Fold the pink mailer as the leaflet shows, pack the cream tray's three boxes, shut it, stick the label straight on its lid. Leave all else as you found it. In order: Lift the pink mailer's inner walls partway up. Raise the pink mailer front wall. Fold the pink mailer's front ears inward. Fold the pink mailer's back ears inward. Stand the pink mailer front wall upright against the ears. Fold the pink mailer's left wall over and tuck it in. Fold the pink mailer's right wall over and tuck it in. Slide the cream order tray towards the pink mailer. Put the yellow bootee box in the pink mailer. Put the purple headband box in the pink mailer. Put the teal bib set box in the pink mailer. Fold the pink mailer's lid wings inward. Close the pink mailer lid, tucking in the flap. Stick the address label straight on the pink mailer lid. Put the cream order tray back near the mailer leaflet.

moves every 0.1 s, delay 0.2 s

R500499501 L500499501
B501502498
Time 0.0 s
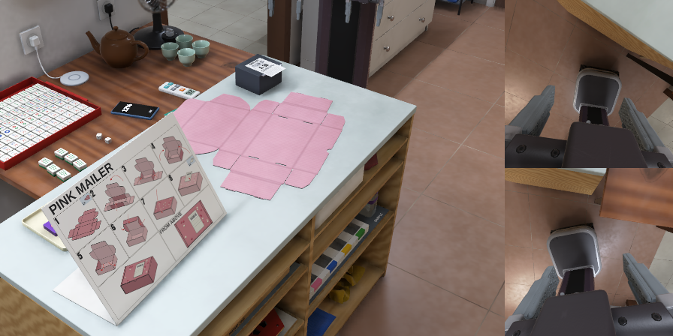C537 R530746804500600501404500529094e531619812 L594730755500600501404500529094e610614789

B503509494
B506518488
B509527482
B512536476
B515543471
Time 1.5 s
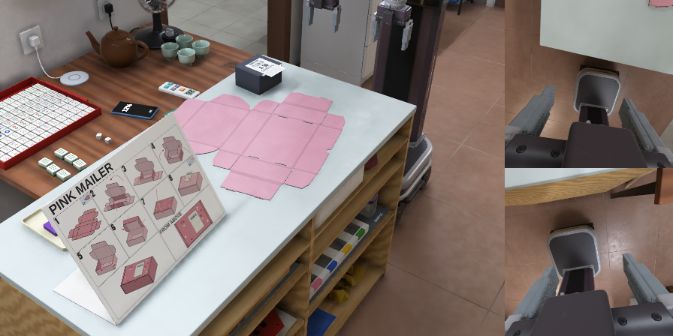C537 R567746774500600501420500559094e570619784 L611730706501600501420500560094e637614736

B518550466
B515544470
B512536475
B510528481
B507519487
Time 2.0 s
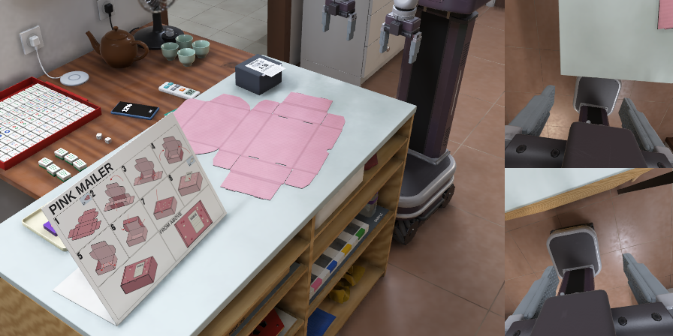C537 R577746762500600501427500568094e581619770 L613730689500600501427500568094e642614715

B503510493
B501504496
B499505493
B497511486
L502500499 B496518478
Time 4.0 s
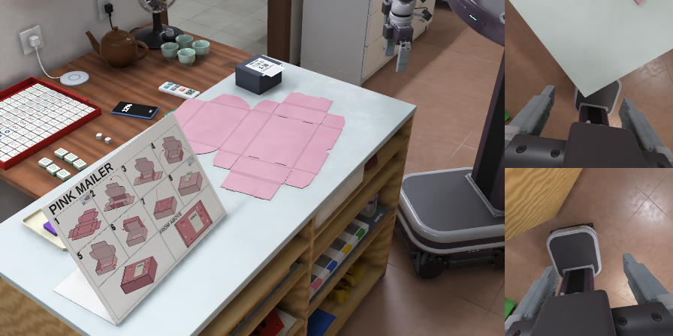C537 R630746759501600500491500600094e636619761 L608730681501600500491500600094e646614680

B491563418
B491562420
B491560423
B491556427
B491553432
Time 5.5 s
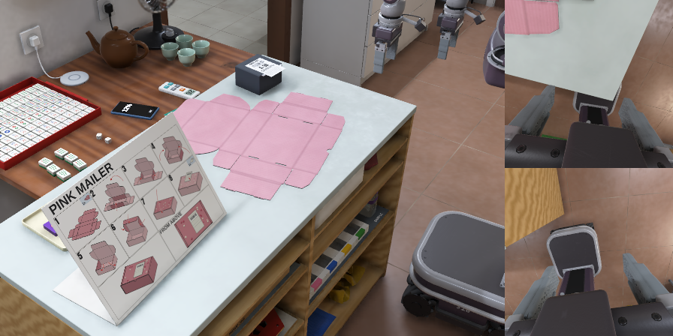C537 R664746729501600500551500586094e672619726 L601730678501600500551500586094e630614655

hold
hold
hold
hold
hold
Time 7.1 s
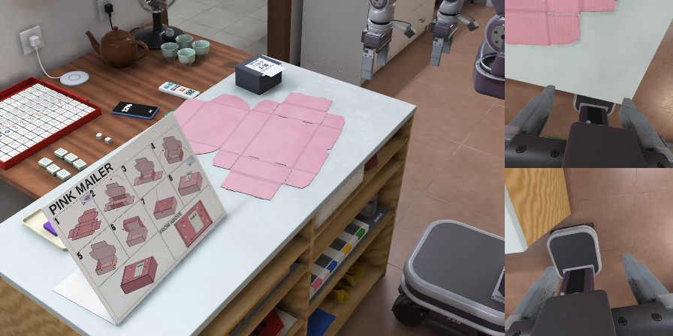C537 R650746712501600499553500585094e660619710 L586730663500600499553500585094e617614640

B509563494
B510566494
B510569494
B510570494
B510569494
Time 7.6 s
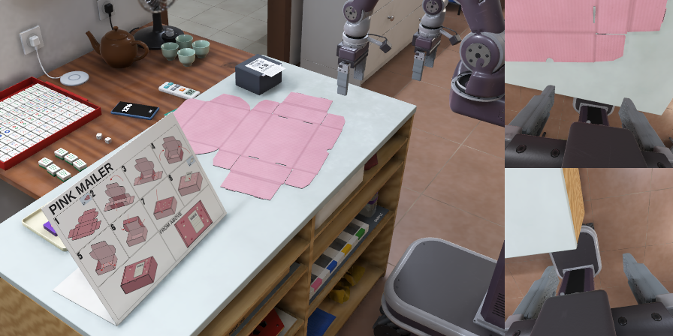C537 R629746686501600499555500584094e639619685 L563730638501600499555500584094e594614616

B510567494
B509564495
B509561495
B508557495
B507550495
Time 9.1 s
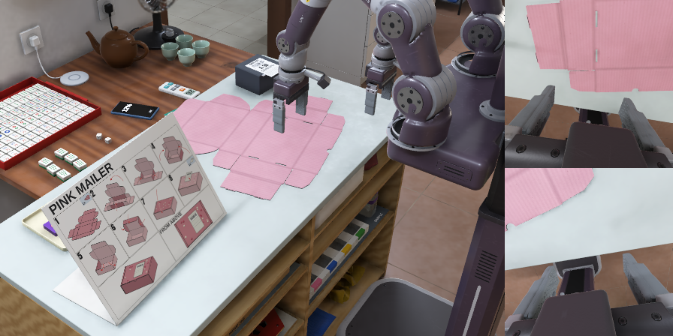C537 R593746645501600499558500582094e600619640 L526730599500600499558500582094e553614573

hold
hold
hold
R484505518499498501500 L489513493501497500500
R467511537499495501500 L477526485502495499497
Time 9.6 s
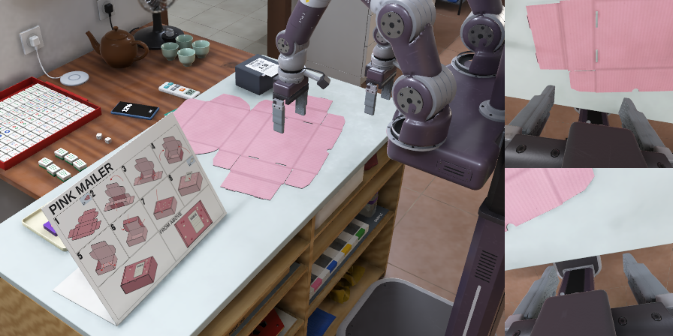C537 R593746644501600499558500582094e600619640 L525730599500600499558500582094e553614573

R460513544499494501500 L471532483502494499500
R460513544499495501497 L471532482502493500500
R461512544499495501500 L473531482502493500500
R462512544499494502500 L474531481502494500500
R462512544499494502500 L474531481502494500500
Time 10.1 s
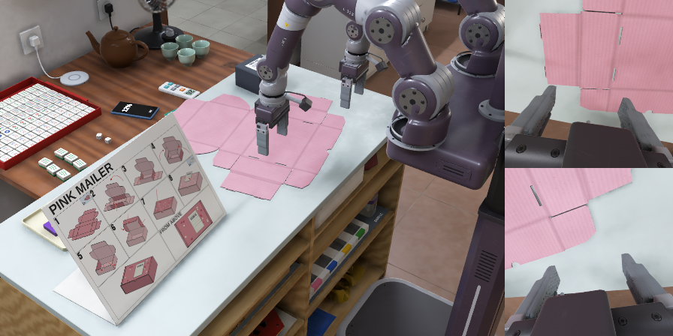C537 R572753666500600496550503587091e594631652 L511746590502600503548496588091e538627571

R461513544500495502497 L473532483502494500497
R461513544500495502500 L479535486501495500500
R463515542500495502500 L486538490501496500500
R476524528500496501500 L493529495
R489531513 L499518498
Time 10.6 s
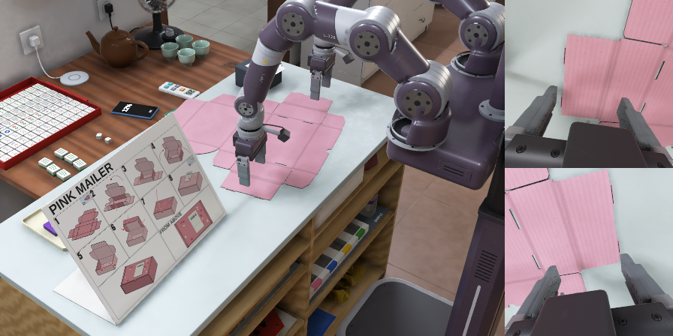C537 R550761689498600493541507591088e588652663 L500765582504600506540493592088e526645566

R497526504 L501511499
R501516501 L501508499
R501507500 L501504499
R500503500500500501500
L501504499
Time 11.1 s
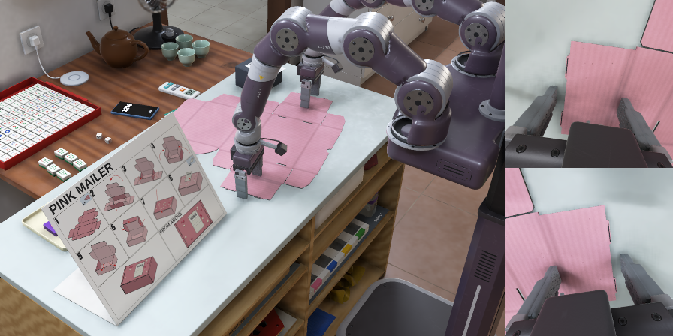C537 R547771692498600494539506592088e586665664 L499771582502600506539494592087e524650567

hold
R500502499 L501504501
R496502494 L504502506
R494501488 L508500511
R504501481 L516500503
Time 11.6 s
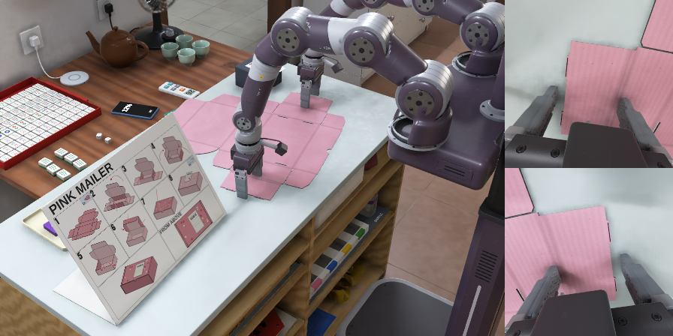C537 R546771691498600495540506592089e586665664 L500771583502600505539494592089e525650567

R519501478499500501500 L523500489
R531501473 L531500480
R537501470498502500500 L534500478501501499500
R538501472497503500500 L531500481501502499500
R537501475497504500500 L526500486501503499500
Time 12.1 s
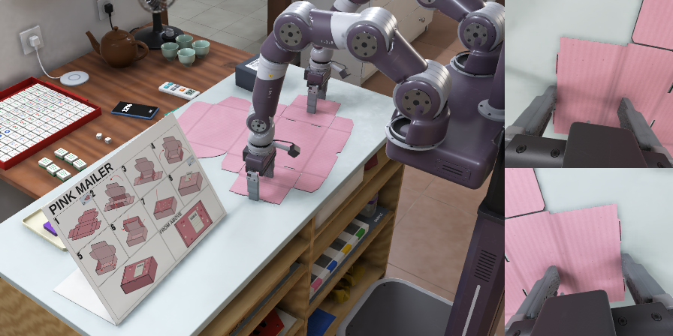C537 R558771681497600496540505592089e588655661 L512771577502600506541494591089e528646566

R536502478498506499500 L518500493501505499500
R536502481498508499500 L512500500501507498500
R534502485497509499500 L507500507500508498500
R531502488497509499500 L502500512501509499500
R527502490497510499500 L498500517501509499500
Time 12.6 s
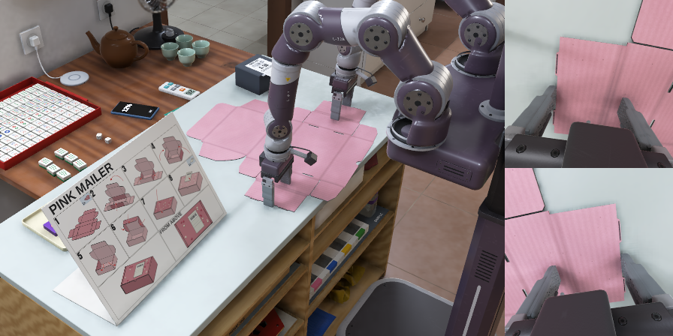C537 R574771674496600496549505587089e593647661 L518771574503600505549494587090e531645565

R523502492497509500500 L495500518501508499500
R514502495497506500500 L497501513501506499500
L499500508502503499500
hold
hold
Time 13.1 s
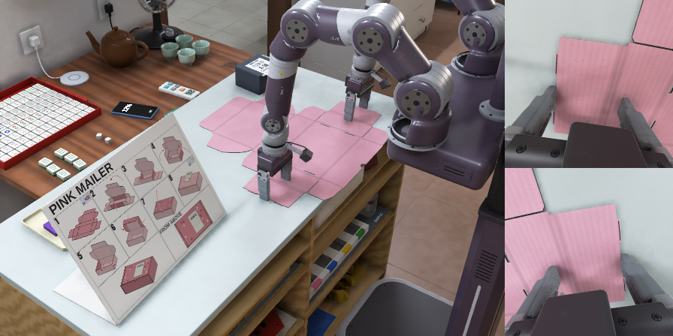C537 R582771672496600497558505581089e598646662 L516771579503600504558495581090e530646569

R500501498497500500500 L501499504502500499500
R498498499 L502496504502499499500
R497491500498500500500 L502490505
R497484497 L503483504
R496481493 L505481505
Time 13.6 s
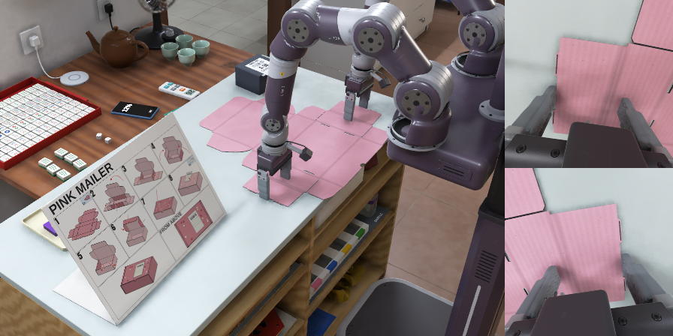C537 R582769673496600495558506581090e598645663 L516768580503600505557494582090e531644569

R495481491 L506481506
R494482490 L507482508
R494486490 L507486509
R500502498498500501500 L501501501502500498500
R506518507497500502500 L495518492
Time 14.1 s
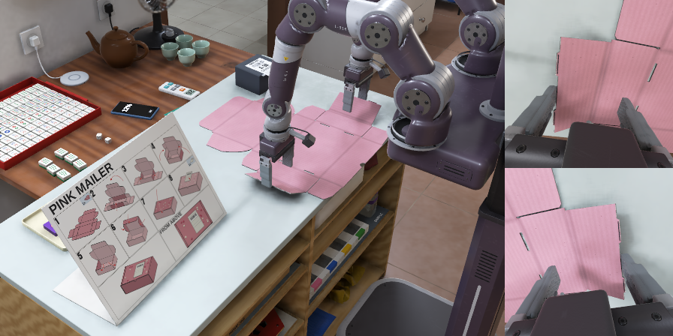C537 R580760670497600496558505581089e598636659 L518760583503600505557495582090e535636569

R507524509496500502500 L493524490503500497500
R505520506497500502500 L495520493
R502510499 L500510499502500499500
R497499493 L506499505
R493483489499500501500 L509483510502500500500
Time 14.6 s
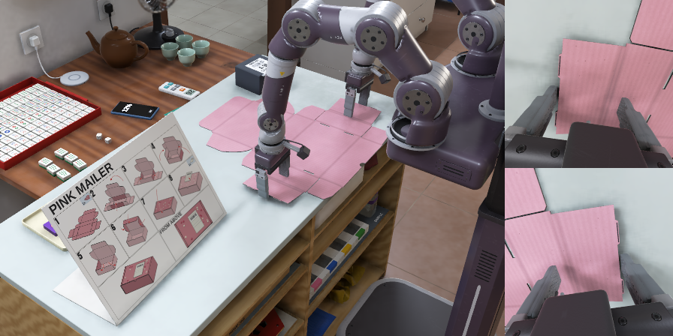C537 R582769673495600492557510581089e600645663 L516769580506599508557490581089e531645566

R490471484497500502500 L513471514502500498500
R485469476494500504500 L518469521505501495500
R484477476492500505500 L518477522507501494500
R500492500496500503500 L500492500503500497500
R517508522501500499500 L484508477499500501500
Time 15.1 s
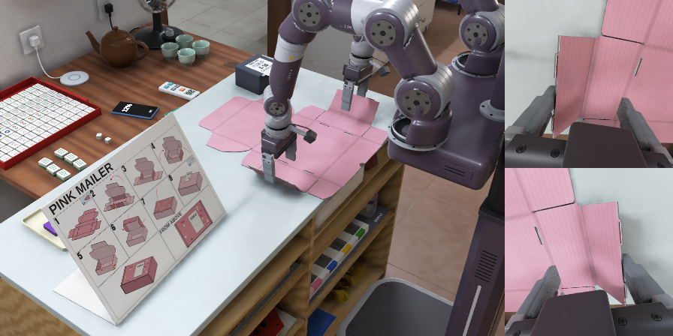C537 R577757666491599487557516581088e600635657 L521757587509599513557484581089e538635568

R516510521 L485510479498500501500
L494503491
R503499500501500500500
R502499499
hold
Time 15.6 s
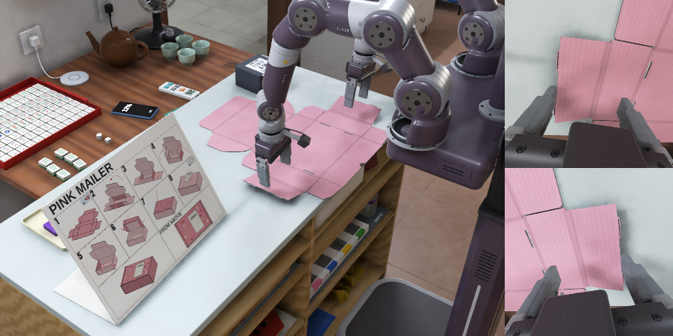C537 R581760672492599488557514581088e603637661 L516759581508599511557486581088e534637564

hold
hold
R503492493506488495497 L504492505500515502497
R506485486511476491500 L508485511500531504500
R504486480510471495500 L511488523501537504500
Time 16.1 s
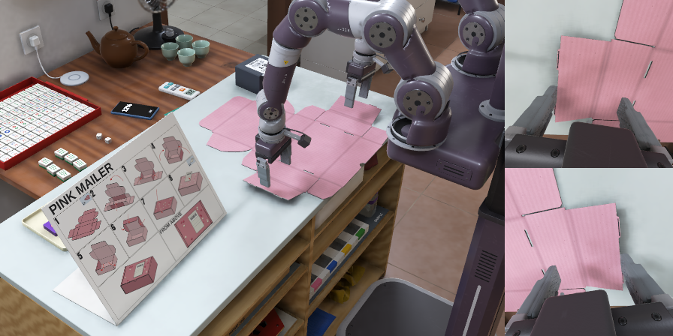C537 R582758671498600494547507588085e601636660 L517757583508599510569487571085e535636564

R502491476505472500500 L513496534502536503504
R502497472504472503500 L513501543503536503500
R502501468505472505500 L513503547504536504500
R502503466505473505497 L513504547505536504500
R502503466505473505500 L513504546505536503504
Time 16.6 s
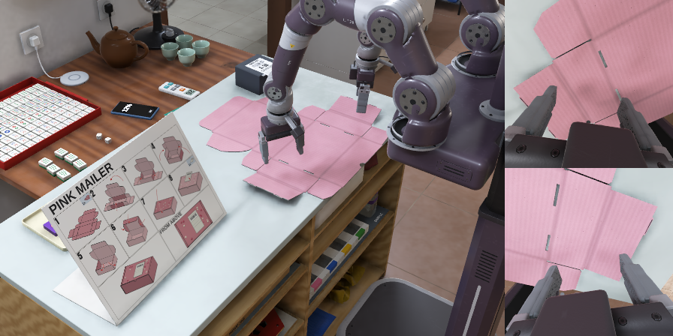C537 R583755658496600503501497600085e597629648 L522756601507599509598491517089e542636576

R502502465506472505500 L512504546504536503500
R501502465506472506500 L512505546504536503500
R501503465505473506500 L511513541505531503500
R501503465505472506500 L509523533504525503500
R501502465505472506500 L505528519503514502500
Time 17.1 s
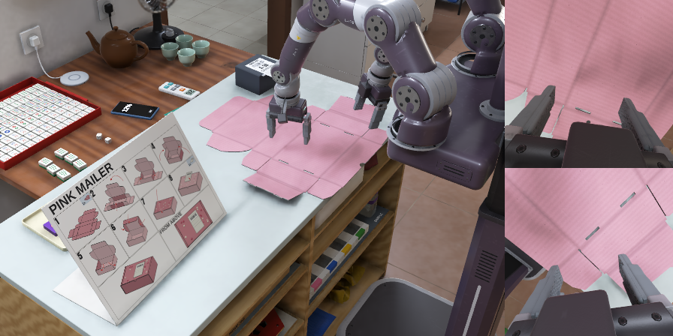C537 R585757638481598508448483584082e594631636 L529762627508599510586498450093e548645589

R501504466505474506500 L503528505502505500500
R501516473503479505500 L506519495
R501527482502486503500 L510506491
R501520491 L509504492500499500500
hold
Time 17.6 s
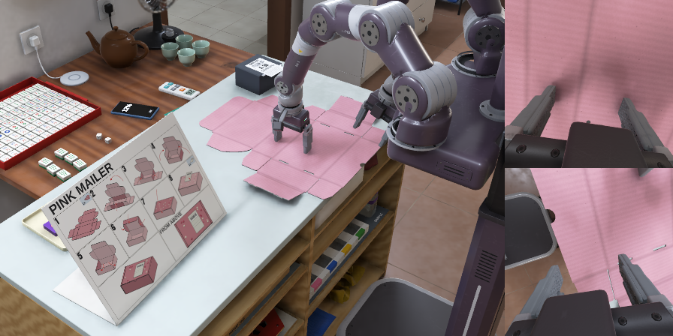C537 R586765625470595506422473557082e589641624 L531770628508599512581500442092e549654593

R501500499499500500500
hold
L502503498
R500502500
R497512501 L502505498
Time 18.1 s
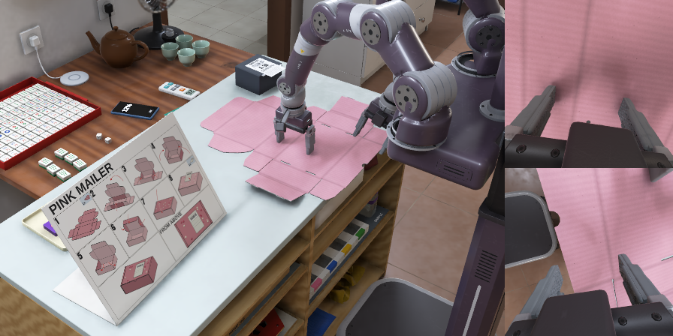C537 R585765624470595505422473557082e588643624 L532770628508599511582500442092e549654593

R495520503 L502507498
R494513504501499500500 L502508498
R493499505e507497501 Le500506501
R495489504
R496482502500501500497
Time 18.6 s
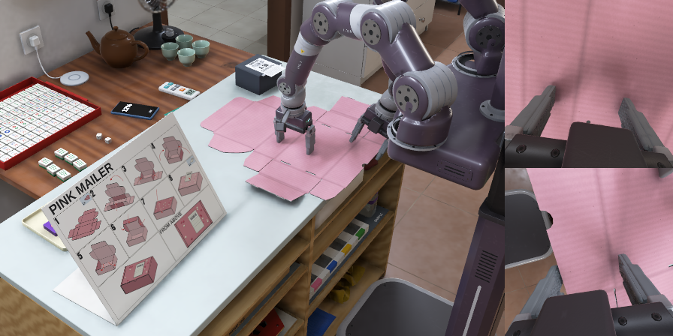C537 R583771626470595505422473556083e587648626 L532770628508599511582500442093e549654593

R493476504
R487472508501500500500
R480470513
R474472518502501501500
R468481523502501500500
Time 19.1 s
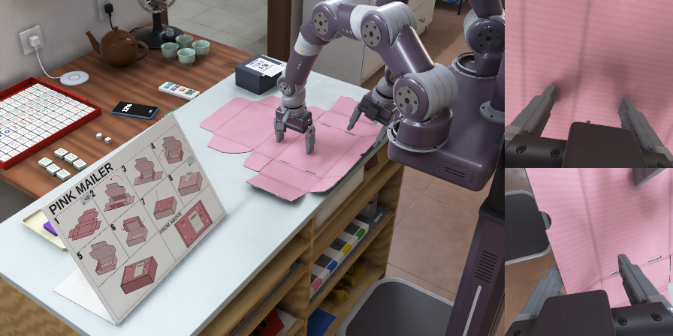C537 R578757630472596506421474556081e592634627 L532770628508599511582500442092e549654593

R466491525501501498500
R468501524500501496500
R471508521500501495500
R477512516499501495500
R484512510499500496500
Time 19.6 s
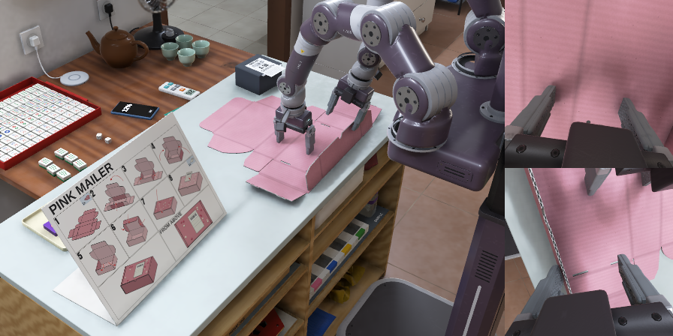C537 R562757641480598506420480556080e590632632 L532770628508599511582500442092e549654593

R491508506e491509505
R497503502500500500486e493502503 Le499506500
R506493495499500498500
R515483489498500495484
R533480487498500494500
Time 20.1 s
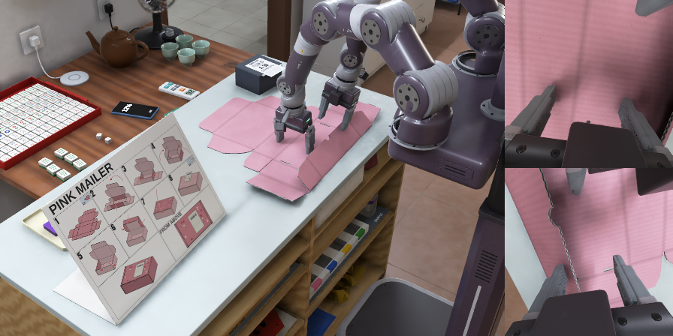C537 R562758641488599504419488557054e586634634 L532770628508599511582500442092e549654593

R547480488498500494492
R555486493498500495500
R556491498499500495493
R557495500499500496500
R556501502499500496500
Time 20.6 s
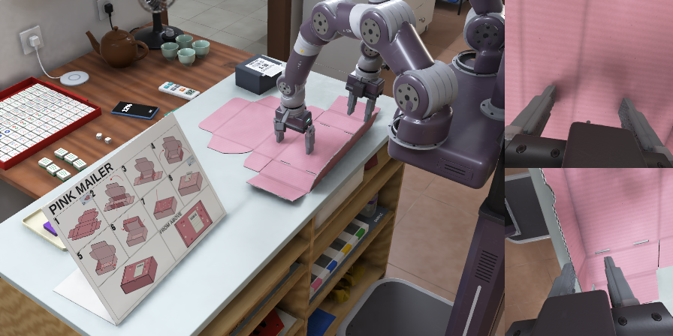C537 R587750638496600501418496557037e596624634 L532770628508599511582500442092e549654593

R546518508499500497500
R534531511
R519523507
R507508502501500499500
hold
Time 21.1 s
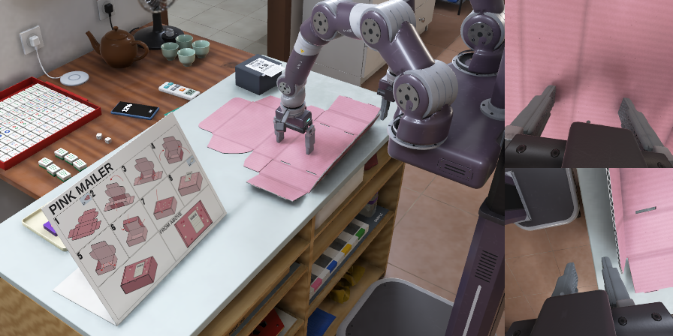C537 R605759642499600499418500557037e601632646 L532770628508599511582500442092e549654593

hold
hold
hold
R494499506
R487499512500499500507
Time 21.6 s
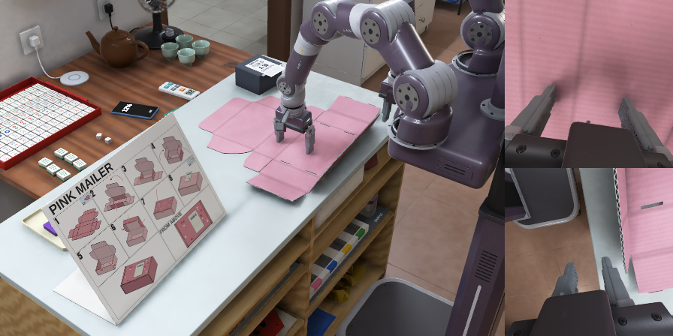C537 R605759642500600500418500557037e600632645 L532770628508599511582500442092e549654593

R484499515500498500500
R483499515500498500505
R480500514
R476500511500500500504
R472499504
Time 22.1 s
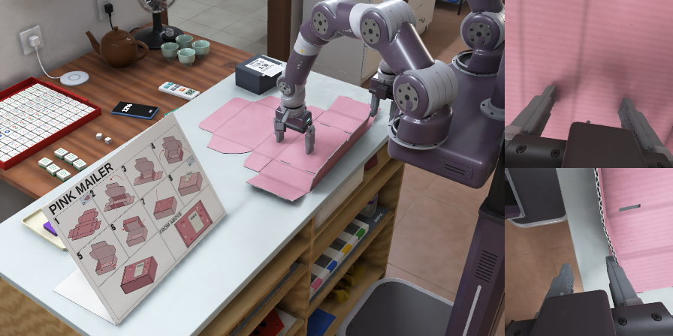C537 R595759650500600500417500555052e599632648 L532770628508599511582500442092e549654593

R470499497
R470499487
R471499480500500501497
R474499475
R479499471500500500488
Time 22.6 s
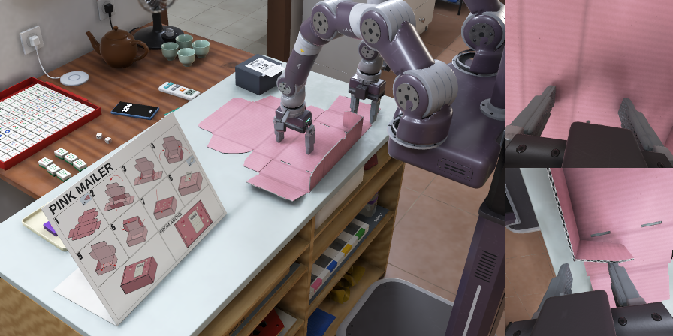C537 R581759646500600500417500555050e592633641 L532770628508599511582500442092e549654593

R486499473
R492499476500500501483
R498499482
R501499487500500500479 L504504496
Re487498499 L507483489
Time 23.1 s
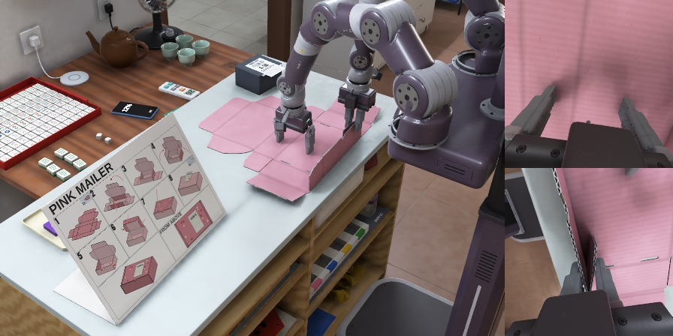C537 R575759633500600500417500555011e587633630 L532770628508599511582500442092e549654593

Re487498502 L509461478500499501489
Re487499504 L506459461498499503500
Re487499504 L504473443496499503486
Re487499504 L502482436495498503500
R500500499 L502485434494498503489
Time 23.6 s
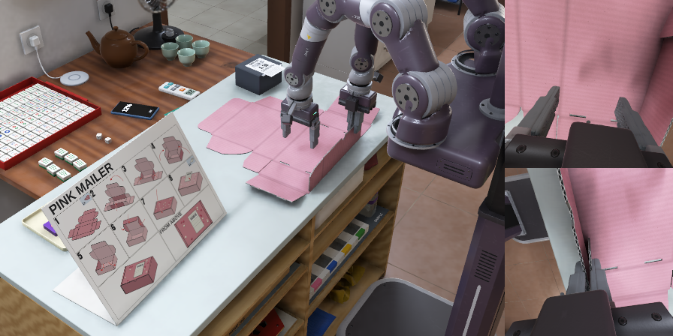C537 R575759632500600500417500555010e587633629 L535756612505599509582501443071e552637584

Re487499504 L505486434494498503500
Re487498504 L512487435495498503483
Re487498504 L527490442496499502500
Re487498504 L539497452497500501493e513490482
Re487498504 L536517466e501512498
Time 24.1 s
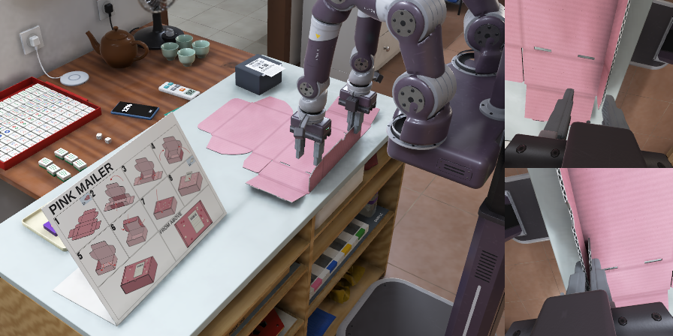C537 R575759631500600500417500555010e587633629 L544749577500600501583501444036e553624569

Re487498504 L527534478e488531511
L514526489
L505509496
hold
hold
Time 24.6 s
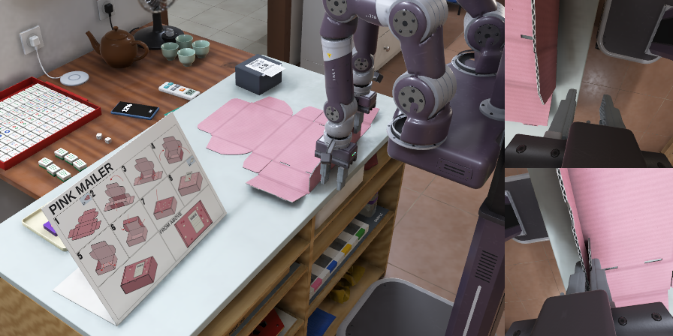C537 R575759632500600500417500555010e584632630 L553759569500600500583500444036e552632570

hold
hold
hold
R502500500
hold
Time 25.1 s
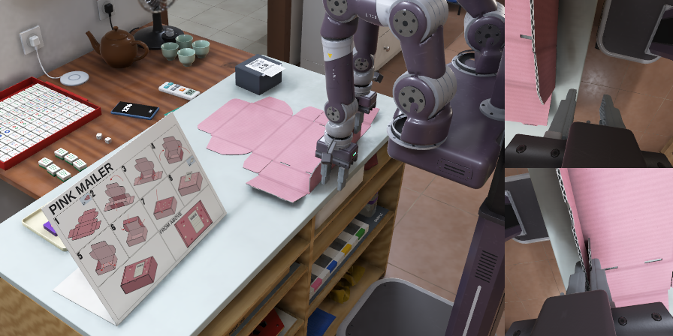C537 R575759632500600500417500555010e584632630 L553759569500600500583500444036e552632570

hold
hold
L491500506501499500505
L481499512501498500513
L478499516500499500500
L481499519500500500503e491501510
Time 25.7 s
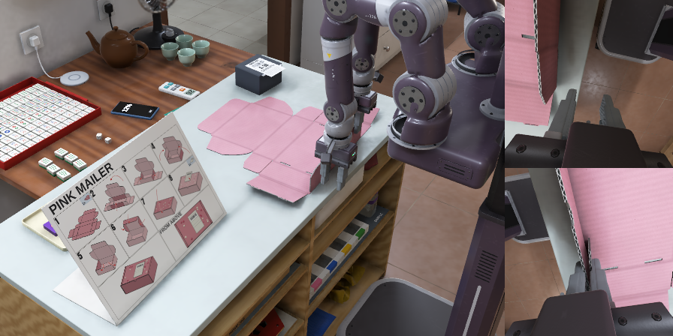C537 R575759632500600500417500555010e584632630 L549759571500600500584500446049e551632570

L487499524e492501518
L493499529e497501523
L501499533e503501526
L509500534500500500497e508501529
L516500532e512501529
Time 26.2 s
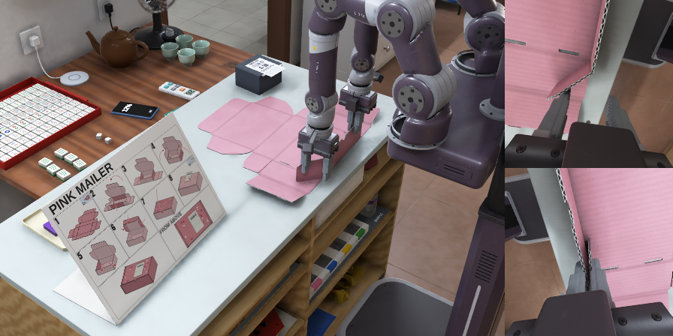C537 R575759632500600500417500556010e584632630 L543759583500600500584499446052e549632579

L520499528501500500489e514500527
L520499521e516499520
Re499502500 L519499514501500500483e514500515
L516499507
L512499502
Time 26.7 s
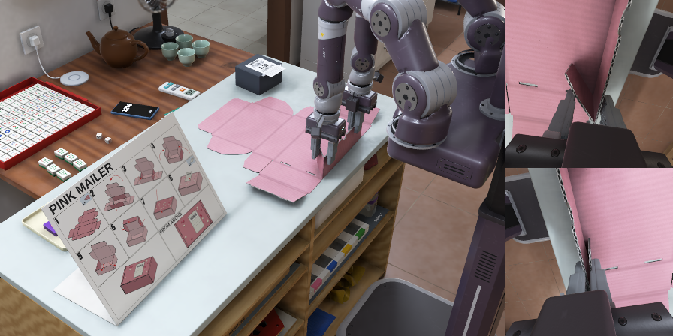C537 R575759632500600500417500555010e584632630 L552759598500600500584500446021e556632592

L507500500
hold
hold
L500499499500500500479
hold
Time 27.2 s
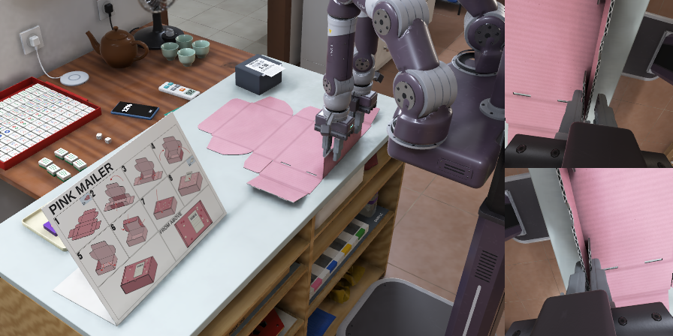C537 R575759632500600500417500555010e584632630 L555759599500600500584500446021e558632594

hold
hold
hold
hold
hold
hold
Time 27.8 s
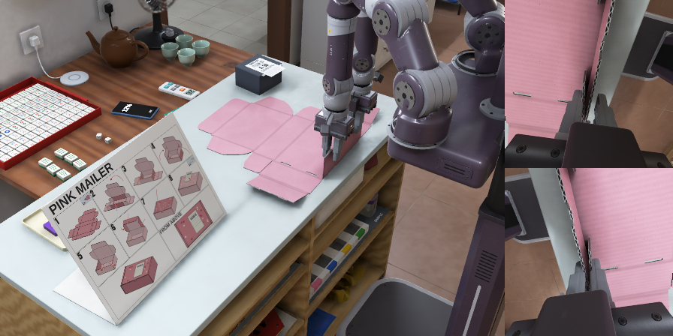C537 R576759632500600500417500555010e584632630 L555759599500600500584500446011e558632594

hold
hold
R499499503500499500522 L496500498499502500522
R498499507500499499540 L490500496499502499540
R503499517499499498534 L483500488498502499537
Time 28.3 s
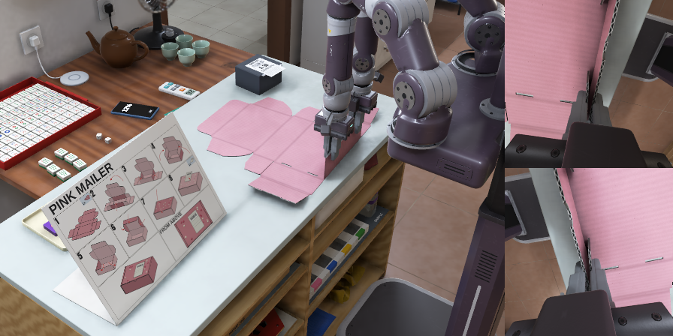C537 R575759632500600500416500555018e584632630 L554759599500600500585500447015e558632593

R509499526499500498508 L478499482498501498510
R515497533499500498500 L474497475
R517495536499502499500 L473494473499498499500
R506496530500510499500 L473494485499490499500
R492497523501519499500 L474496500499481500500
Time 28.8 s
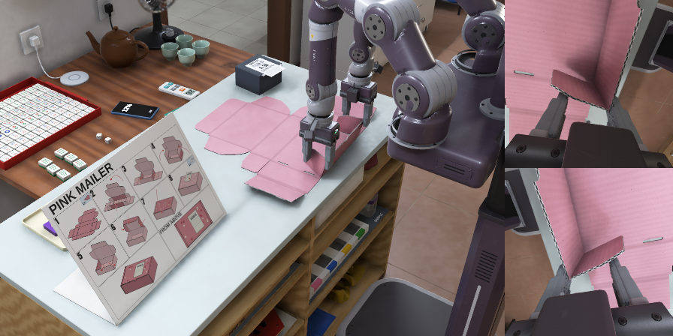C537 R580758648503600498418504557056e588632642 L541758588503600497586496448056e545631586

R485498520501523499500 L475498509500477500500
R481498523501528500500 L471498511500471501500
R476497529501535500500 L465497512499465501500
R473497531501539499500 L461497513499462501500
R473497532502539499500 L461497514499461501500
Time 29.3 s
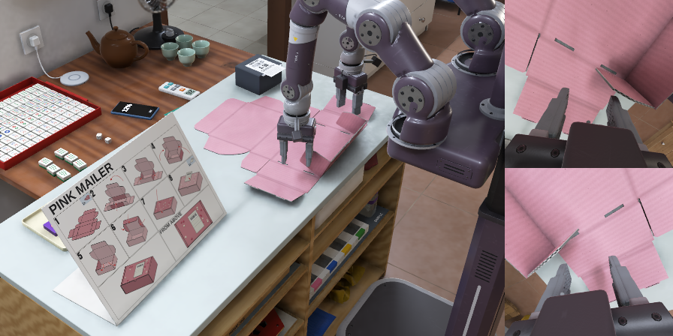C537 R571757660504600497452504588056e589634649 L526757592504600497600496492056e538632581

R473498530502539499500 L462498515499461502500
R472499528501540500524 L464500516499460502525
R472504518500539502500 L473504519501461500500
R473510507498538504517 L483509523505462500532
R478520500498531505500 L491520520506469500500
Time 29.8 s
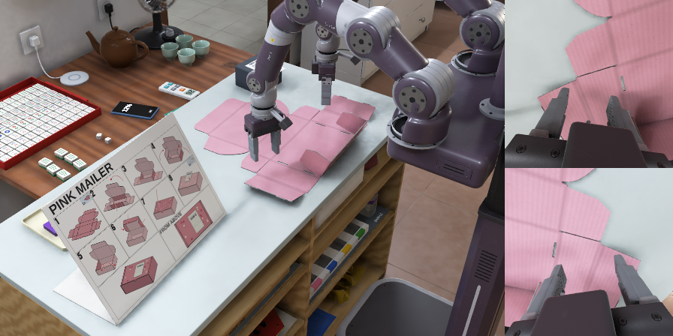C537 R553758675502600496530503595088e586642655 L506758602505600500574497567088e532639580

R486531498499520504500 L496532513504480500500
R493530498500510503500 L499531507502490500500
R498521498 L501521503
R500510499500500501500 L502510500
R501503499
